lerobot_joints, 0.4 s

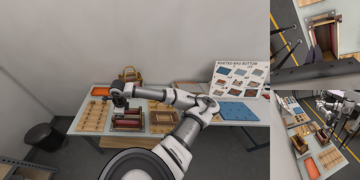R joints 52 88 -84 138 -87 96 -5, 551 91 154, 0 0 -100, 100 1 0, 4. Torso joints 674. Base. Camera 252 3 663, 72 3 -70, 4 -100 0
{"j1.pos": 52.3, "j2.pos": 88.0, "j3.pos": -83.8, "j4.pos": 137.9, "j5.pos": -86.9, "j6.pos": 95.6, "j7.pos": -4.7, "grip.pos": 4, "t1.pos": 674.3, "forward.pos": 0.0, "left.pos": 0.0, "turn_left.pos": 0.0}

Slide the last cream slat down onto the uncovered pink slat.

{"j1.pos": 52.1, "j2.pos": 87.3, "j3.pos": -84.2, "j4.pos": 137.7, "j5.pos": -87.7, "j6.pos": 95.9, "j7.pos": -4.8, "grip.pos": 0, "t1.pos": 672.7, "forward.pos": -0.1, "left.pos": 0.0, "turn_left.pos": 0.0}
